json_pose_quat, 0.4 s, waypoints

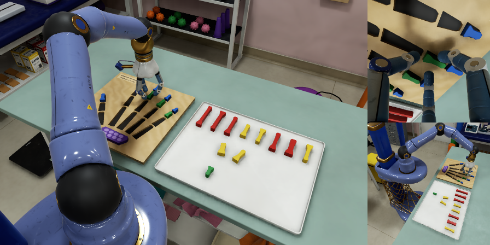R 578 242 43, 0 0 -100, 100 -2 0, 33, tips 0 -24 147, 21 12 147, -21 13 147. Base. Camera -113 -287 741, 62 34 -71, 48 -88 -1
{"arm": {"position": [0.578, 0.242, 0.043], "rotation": [0.001, 0.716, 0.699, 0.002], "gripper": 0.033, "thumb": [0.000, -0.024, 0.147], "index": [0.021, 0.012, 0.147], "middle": [-0.021, 0.013, 0.147]}, "base": [0.000, 0.000, 0.000]}

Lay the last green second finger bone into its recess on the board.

{"arm": {"position": [0.558, 0.203, 0.063], "rotation": [0.001, 0.825, 0.565, 0.000], "gripper": 0.032, "middle": [-0.021, 0.012, 0.147]}}
